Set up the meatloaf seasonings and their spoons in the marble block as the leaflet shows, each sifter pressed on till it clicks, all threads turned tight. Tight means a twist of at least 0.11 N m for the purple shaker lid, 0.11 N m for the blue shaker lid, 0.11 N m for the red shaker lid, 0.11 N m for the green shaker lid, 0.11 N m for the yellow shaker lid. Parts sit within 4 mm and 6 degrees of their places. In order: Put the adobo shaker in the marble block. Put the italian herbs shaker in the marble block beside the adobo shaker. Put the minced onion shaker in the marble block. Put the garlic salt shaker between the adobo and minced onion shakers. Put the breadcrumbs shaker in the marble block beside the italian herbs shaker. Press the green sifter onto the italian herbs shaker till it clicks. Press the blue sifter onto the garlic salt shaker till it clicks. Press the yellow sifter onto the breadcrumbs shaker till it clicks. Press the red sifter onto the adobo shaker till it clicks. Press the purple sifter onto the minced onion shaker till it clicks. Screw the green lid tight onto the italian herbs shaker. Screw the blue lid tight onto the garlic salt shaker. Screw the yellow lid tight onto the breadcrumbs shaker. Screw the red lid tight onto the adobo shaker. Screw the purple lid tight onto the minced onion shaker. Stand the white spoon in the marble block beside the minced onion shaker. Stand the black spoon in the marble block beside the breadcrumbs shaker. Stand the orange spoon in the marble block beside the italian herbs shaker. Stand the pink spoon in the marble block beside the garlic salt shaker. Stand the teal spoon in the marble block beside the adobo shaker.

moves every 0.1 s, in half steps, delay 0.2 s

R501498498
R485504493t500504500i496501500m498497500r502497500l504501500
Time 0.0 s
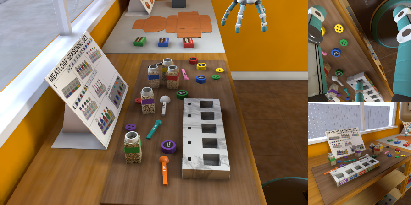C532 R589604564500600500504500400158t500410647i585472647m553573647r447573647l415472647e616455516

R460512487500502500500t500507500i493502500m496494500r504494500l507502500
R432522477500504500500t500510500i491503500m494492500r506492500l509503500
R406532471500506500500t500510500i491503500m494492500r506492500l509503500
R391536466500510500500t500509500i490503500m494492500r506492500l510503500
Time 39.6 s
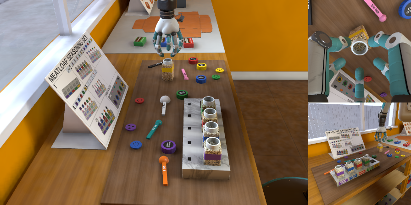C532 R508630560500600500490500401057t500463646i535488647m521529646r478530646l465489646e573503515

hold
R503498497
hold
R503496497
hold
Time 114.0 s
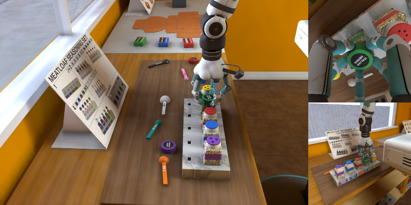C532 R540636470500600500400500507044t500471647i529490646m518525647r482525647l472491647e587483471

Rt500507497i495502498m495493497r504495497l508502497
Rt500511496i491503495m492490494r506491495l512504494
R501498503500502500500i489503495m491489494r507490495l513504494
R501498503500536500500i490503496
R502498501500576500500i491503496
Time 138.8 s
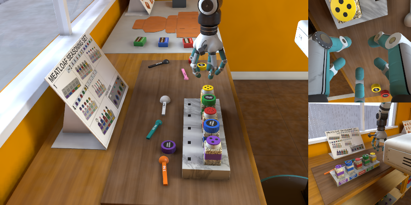C532 R543631516500600499461501592058t500463647i535489647m522530646r478530647l465489646e593483495

R510516632502428501500
R512516635502428501500
R511516637502430501500
R509518636502432501500
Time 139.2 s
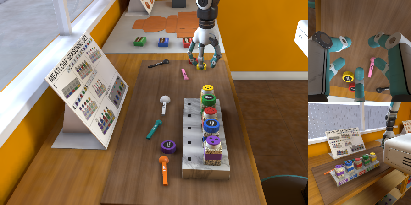C532 R546635544500600499419501558058t500463647i535489647m522530646r478530647l465489646e592490510

R509528630502438501500
R511540620504446501500
R507550591504456501500
R505554554502468501500
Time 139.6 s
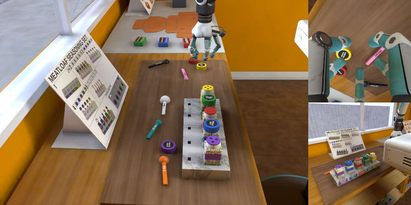C532 R548640573500600499401500513058t500463647i535489647m522530646r478530647l465489646e593502526

R501538523503482499500
R501516504
hold
R501498496
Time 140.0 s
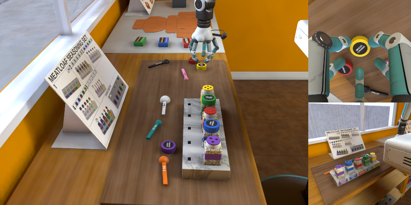C532 R549649584500600499400500492058t500463647i535489647m522530646r478530647l465489646e591510532

hold
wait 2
R501498496
hold
hold
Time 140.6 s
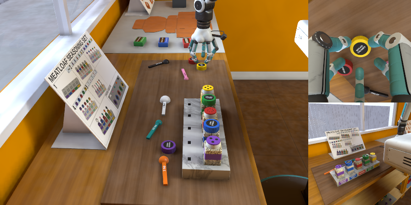C532 R549650584500600500400500493058t500463647i535489647m522530646r478530647l465489646e591510532

R499518497
R497540497
R497544495
R501534498
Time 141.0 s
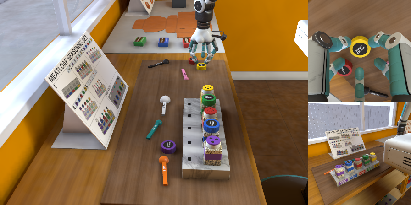C532 R549653584500600500400500493058t500463647i535489647m522530646r478530647l465489646e590513533

R503518499
hold
hold
Rt500502500i498501500m499499500r501498500l501500500
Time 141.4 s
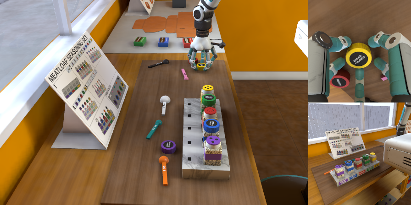C532 R548659584500600500400500493058t500463647i535489647m522530646r478530647l465489646e588517534

Rt500505500i495502500m497496500r503496500l504501500
Rr503496500
Rt500505500i495502500m498496500r503496500l504502500
Rt500505500i495501500m497496500r503496500l504502500
Rm497496500l504502500
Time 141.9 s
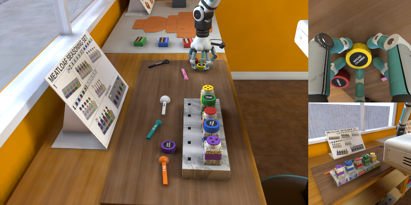C532 R548659584500600500400500493049t500468647i531490647m519527647r481526647l468489646e588517534

Rt500501500m499499500l501500500
Rt500507497i489503495m494492496r507490495l510503496
R500496494499498502500t500514493i481506490m489485491r512483490l518505491
R499488472499484502500t500513494i483506491m490486492l517505492
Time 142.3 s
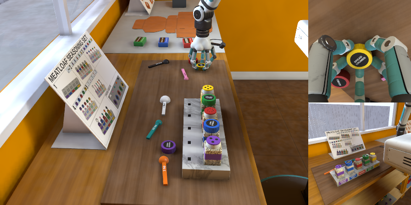C532 R548659584500600500400500493042t500471647i527491647m517523646r483524647l471491646e588517534

R499476447500468500500t500511495i486505493m492489494r510486492l514505494
R496464417502446501500
R495456395502428501500
R495454389500416500500
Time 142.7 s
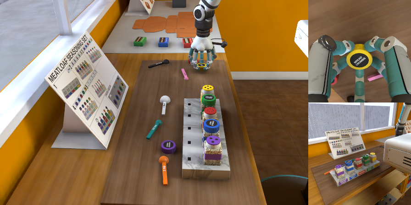C532 R547655573499600500405499468040t500472646i525491646m516522646r483523646l473491646e588509528

R495454391498410499500
R494456392498408499500
R495458397500406500500
R496460399500406500500
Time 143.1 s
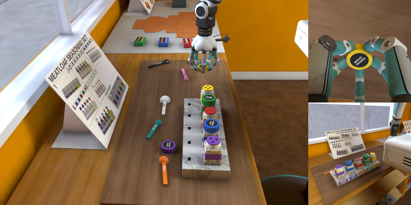C532 R546645549499600500445500416040t500472646i525491646m516522646r483523646l473491646e588496514

R495460401498408499500
R495458401498408499500
R496458399500406500500
R495458395500406500500
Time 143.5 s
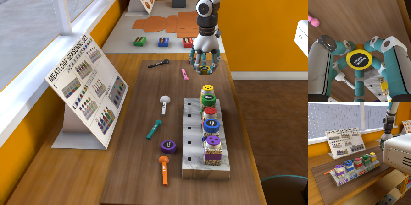C532 R544636527500600500514500401040t500472646i525491646m516522646r483523646l473491646e590486500

R494456392498408499500
R495458391498414499500
R496466391498422499500
R496484410498438499500i487506494r509485492
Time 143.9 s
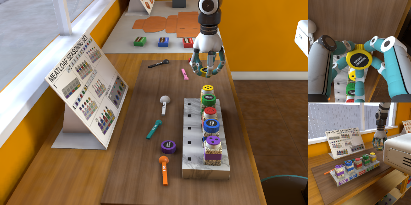C532 R542627503500600501574501433040t500472646i525491646m516522646r483523646l473491646e595479486

R496500437498458499500
R498506470497480501500
R500502494497494501500
hold
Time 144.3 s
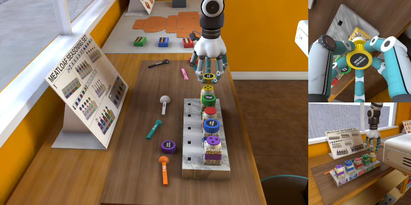C532 R541626488500600501593501462040t500472646i526492646m516523646r483523646l473491646e596478479

hold
hold
hold
R503500503
hold
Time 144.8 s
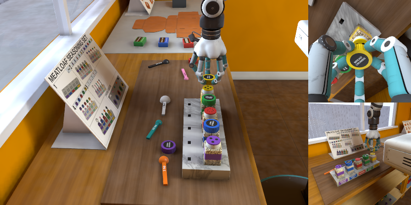C532 R541626488500600500593500462040t500472646i526492646m516523646r483523646l473491646e596478479

hold
hold
R503510503
R503522503
R503528503
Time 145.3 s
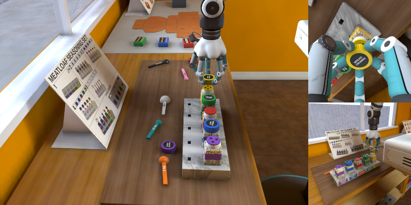C532 R541626488500600500593500462040t500472646i526492646m516523646r483523646l473491646e595478479

R503528503
R501524503
R502522501
R502512501
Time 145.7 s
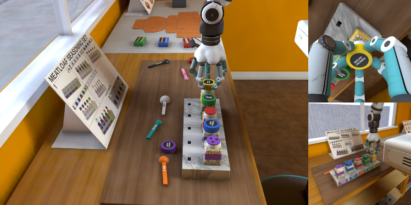C532 R542633489500600500593500462040t500472646i526492646m516523646r483523646l473491646e590481480

R502504501500508500500
R504502501500544500500
R502502501500582500500
R502502501500600500500
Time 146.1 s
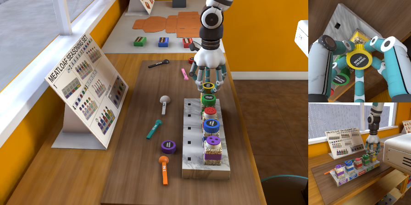C532 R541635489500600500590500456040t500472646i526492646m516522645r483523646l473491646e589482481

R502502501500604500500
R502502501500604500500
R502502501500604500500
R502502501500604500500
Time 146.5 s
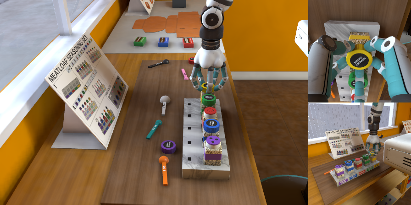C532 R541635489500600500537500407040t500472646i526492646m516522645r483523646l473491646e589482481

R502502501500604500500
R502502501500604500500
R501502503500604500500
R501502503500606500500
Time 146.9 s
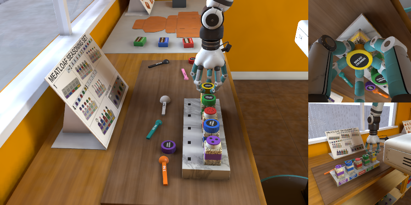C532 R542635489500600500460500408040t500472646i526492646m516522645r483523646l473491646e589482480

R501502503499606502500
R501502503499604502500
R501502503498604499500
R501502503498604499500
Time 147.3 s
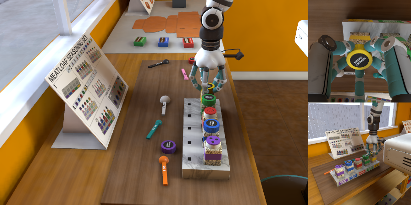C532 R542635489499600501407500464040t500472646i526492646m516522645r483523646l473491646e589482480

R501502503500604500500
R504502501500604500500
R504502501499604502500
R503502503499604502500
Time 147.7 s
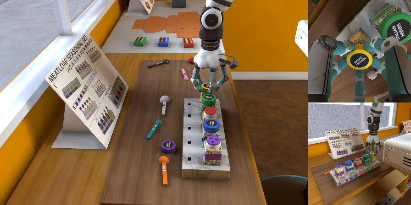C532 R541635489500600500408500540040t500472646i526491646m516522646r483523646l473491645e588483481

R503502503500606500500
R504502501500606500500
R504502501500604500500
R503502503500604500500
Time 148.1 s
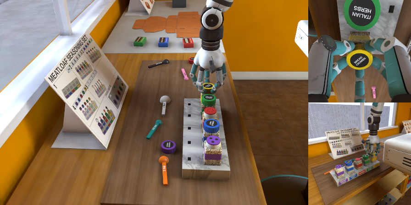C532 R541635489500600500464500593040t500472646i526491646m516522646r483523646l473491645e588483481

R503502503500604500500
R504502501500604500500
R504502501500604500500
R504502501500604500500
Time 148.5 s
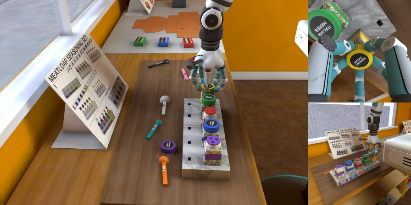C532 R541636489500600500540500591040t500472646i526491646m516522646r483523646l473491645e588483481

R504502501500604500500
R504502501500606500500
R504502501500598500500
R504502501500560500500
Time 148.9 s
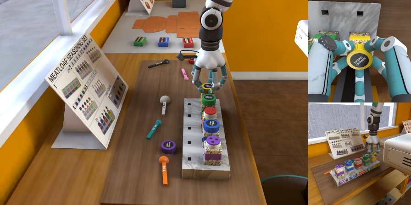C532 R541636489500600500593500536040t500472646i526491646m516522646r483523646l473491645e588483481

R504502499500522500500
hold
hold
Rt500509496i490504496m493492496r507488494l510504496
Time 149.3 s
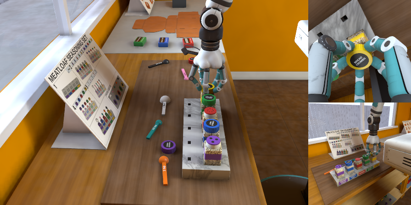C532 R541636489500600500600500500040t500472646i526491646m516522645r483523646l473491645e588483481

Rt500503499i497502499m498497499r502496498l503501499
Rt500499500i501500500m501500500r500501500l499500500
hold
Rt500499500m500501500r499500500
Ri501500500m500501500r499500500l499500500
Rt500497500i502499500m501503500r498502500l497499500
Rt500495500i506498500m503505500r497504500l494498500
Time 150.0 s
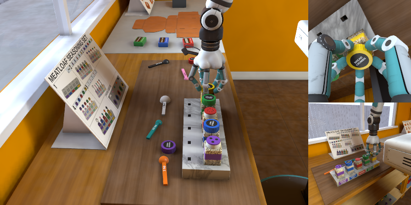C532 R541636489500600500600500500044t500470646i528491646m518524646r482524646l471491646e588483481

Rt500494500i506498500
Rt500497500r498503500l495498501
R502498501500492500500i502500500l496499501
R502498501500456500500l496500501
